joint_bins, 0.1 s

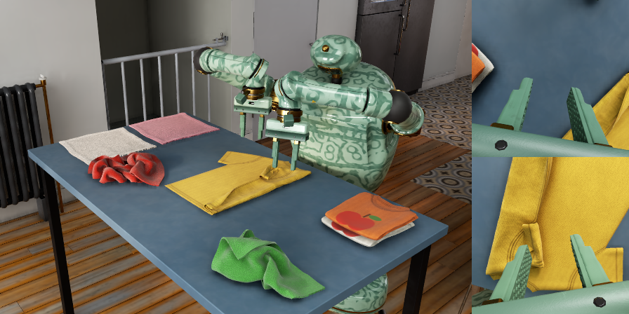R joints 147 37 -98 111 -99 113 -163, 489 -142 968, 5 0 -100, 31 -95 2, 45. L joints 135 12 -94 70 -119 117 32, 647 63 972, 21 5 -98, 24 -97 0, 40. Torso joints 119. Base. Camera 1796 669 1553, -76 -51 -40, -56 83 0

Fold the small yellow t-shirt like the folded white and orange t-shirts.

127 125 134 135 133 127 133 105 127 121 125 113 127 126 122 93 128 128 128 128
